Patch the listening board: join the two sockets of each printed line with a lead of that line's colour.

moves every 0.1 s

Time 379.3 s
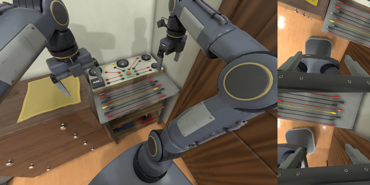C550 R534582358500600500579500562110e551534283 L450577319500600500579500561110e435535244

R500499498 L500499498
R499499498 L499499497 B500500499
R497499498500499500500 L498499496 B501499497
R494499497 L496500493500499500500 B503498495
R492500496500498500500 L495500491500498500500 B504497492
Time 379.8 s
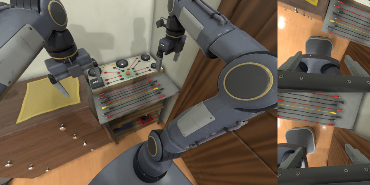C550 R533581358500600500578500562110e551534283 L449577318500600500579500562110e435535243

R490500495500498500500 L493500489500497500500 B505496489
R489499494500497500500 L493499487500497500500 B506495486
R487498494500497500500 L492499485500497500500 B507495484
R485499494500497500500 L490499483500496500500 B507494482
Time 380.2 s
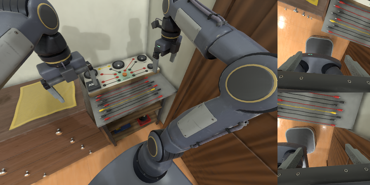C550 R528582356500600499576500565110e551534283 L446577313500600499576500565110e433534237

R483499492500496500500 L489499481501496500500 B508493481
R483500491500495500500 L490499480500496500500 B509493480
R482499491501495500500 L489499478500496500500 B509493478
R481499491501496500500 L489500478500495500500 B509492477
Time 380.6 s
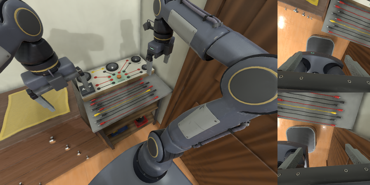C550 R521582353501600500571500570110e552535282 L441577305500600500572500570110e430532228

R482499489500496501500 L490500477500495500500 B510492477
R482500489499495501500 L490499477500496500500 B510492477
R481499490500495500500 L490499477500496500500 B510492477
R483499490500496500500 L491499478500495500500 B509492478
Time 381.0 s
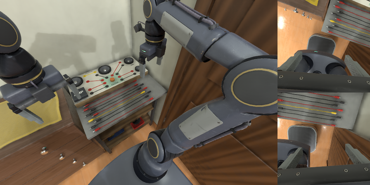C550 R512582349500600500566500575110e553535283 L437577295500600500567500575110e427532218

R484499489500496500500 L492500479500496500500 B509492479
R485499490500496500500 L493500480500496500500 B508493480
R486499490500496500500 L493499481500496500500 B508494481
R488500491500497500500 L494499483499497500500 B507495483
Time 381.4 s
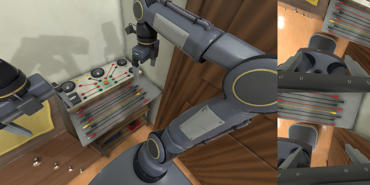C550 R506581345500600500562500579110e553535284 L433577287500600500562500579110e425533210

R490500492500497500500 L496500485499498500500 B506495486
R492499493 L497499487500498500500 B505495488
R494499495500498501500 L498499490500498500500 B504497491
R495499496 L498499493500498500500 B503498494
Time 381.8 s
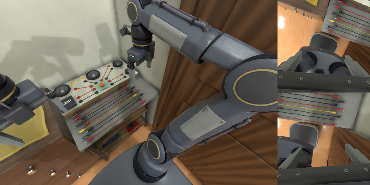C550 R502582343500600500559500581110e553535285 L432577282500600500559500581110e424534205

L498500495 B502499496
R499499498
hold
hold
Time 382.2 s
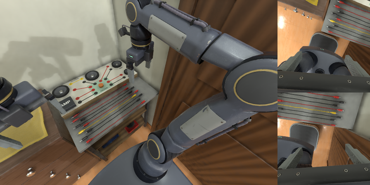C550 R501581342500600500558500581110e553535285 L431577281500600500558500581110e424534205

hold
R498505505500496498460 L497506504498505500460
R496510511500492495460 L494512510495511500460
R494515516500487492460 L491517515492517500460
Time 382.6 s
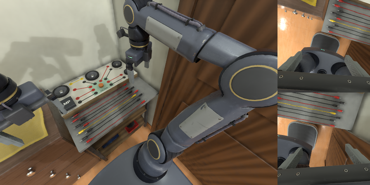C550 R500584345503600500554499584110e552535289 L430579283500600496564503576110e424533208

R494517519501483490500 L490519516490522499500
R494519520501480489460 L489521517488526499500
R494520520501479488460 L489522517487528500460
R494521520501479488460 L490524517487529500460
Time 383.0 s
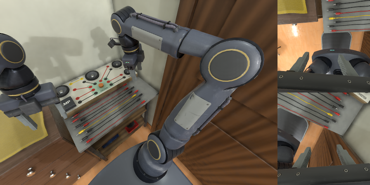C550 R498592353519598503527491596059e546535300 L425589291497598479588513546070e426533224

R493521519501479488460 L490525517487529499460
R494522518501479488473 L490526515487529499460
R494523517501479488500 L491526514488528500470
R495524516502479488500 L492526513488528500500
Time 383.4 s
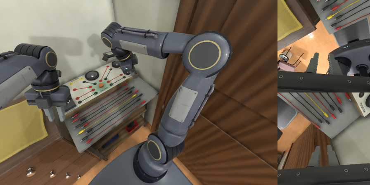C550 R495602362534593513494489599017e539537310 L421600298485592464599517502019e426536241

R495525515502478488500 L492527512487529499500
R495526514501478488500 L492529511487529499500
R496526512501479488500 L493529510488528500500
R497527510501480488500 L494529508488528500500
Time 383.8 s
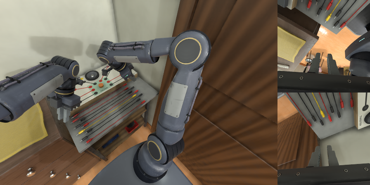C551 R493614368544585527460492591017e533540318 L418613303469584456590512458018e427541254

R497526509501480488500 L495528506488527499500
R497522507501483490500 L497524505490523499500
R498519504501487492500 L498520503492518500500
R499517502501492495500 L498518502495512500500
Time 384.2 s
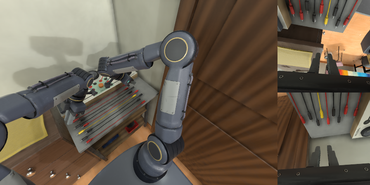C551 R492624372549578540438499578017e528543323 L416624306454578457570502429018e428545261

R499516502500495498500 L498517502498507500500
R499509501 L499511501
L500503499500500500500
R500499499
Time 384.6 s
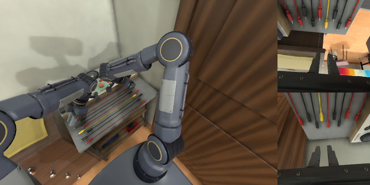C551 R491629373548577542434500575017e527544325 L416629307451577458565500424018e428547264

hold
hold
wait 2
R500498498 L500498498
hold
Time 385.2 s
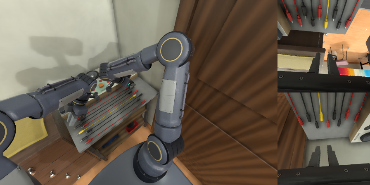C551 R491628373548577542434500576017e527544325 L416628306451577458566500425018e428547264

hold
hold
L500500499
R500504499e500506503 L500504499e501504500
R500511499e500513503 L500511499e501512500
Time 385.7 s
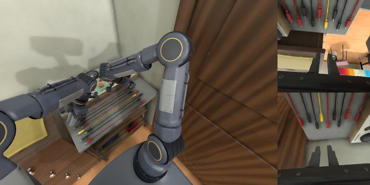C550 R491628373548577542434500576017e527544325 L416628307451577458566500425018e428547264

R501518499e500520502 L500519499e500519501
R500523499e498522502 L500524499e499522502
R500525499e497523503 L500525499e499523502
R500521499e499521501 L500521499e500521500
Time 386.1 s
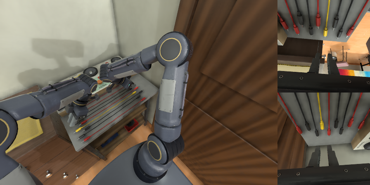C551 R492630373548577542435500576017e527544326 L416630307452576458566500425018e428546264

R500519498e499521500 L500519499e500520500
R500519498e499521500 L500519499e500521499
R500520499e499522501 L500520499e500521500
R500520499e499522501 L500520499e500521500
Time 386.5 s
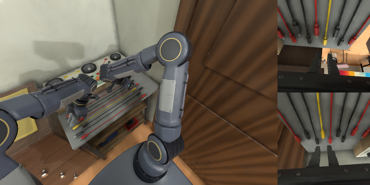C551 R491630373548577542434500576017e527543326 L416630307451577458566500425018e428546264

R500518499e500521500 L500519499e500520499
R500513499e501520498 L500514499e499519497
Re501512498 Le499511498
R500500499
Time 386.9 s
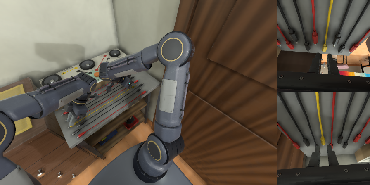C551 R492628373548577542434500576017e527544325 L415628306451576458566500425018e428547263

hold
L500501499
hold
R500500499 L500501499
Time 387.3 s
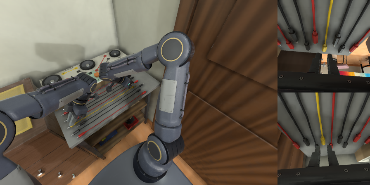C551 R491628373548577542434500576017e527544325 L415628307451577458566500425018e428547264

R500506499 L501506499
R501512499500500499500 L502513500
R501513499 L501514500
R500511499 L500512499
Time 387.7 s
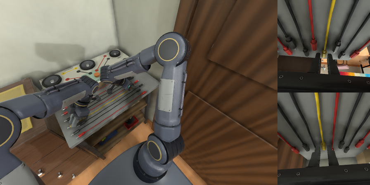C551 R492632373549577542434501575017e526545327 L416633307451576458566500425018e428548266

R500506499 L500507499501500499500
hold
hold
R500499499501500500483 L501500500500500500482
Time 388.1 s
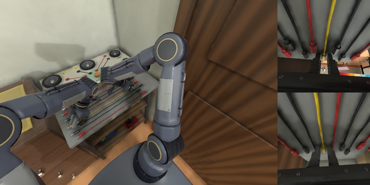C550 R492634373549577542435501576017e525546328 L416634307452577458566500425018e428548266

hold
R500500499 L500501500
hold
L500501499
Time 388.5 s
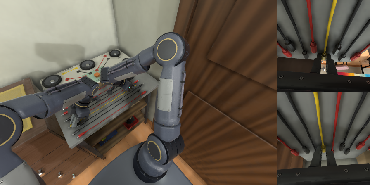C550 R492634373549576542435500576011e525546328 L416634307452577458566500425011e428549267

hold
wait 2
R499488498499501501500 L502489500502500499500
R496474496499502504500 L504477502504498498500
R492461495500506511500 L505464505510495497500
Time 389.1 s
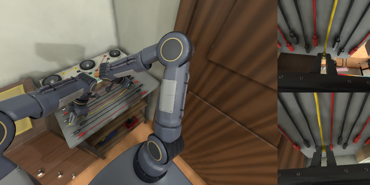C551 R491627372546579540436498577011e527544325 L417628308454579460567502426011e428547264

R487457496500511517500 L503460509515493494500
R473458502499514522500 L496459520520490492500
R457466509499515524500 L488464532522489491500
R446479516499516526500 L480476543524488491500
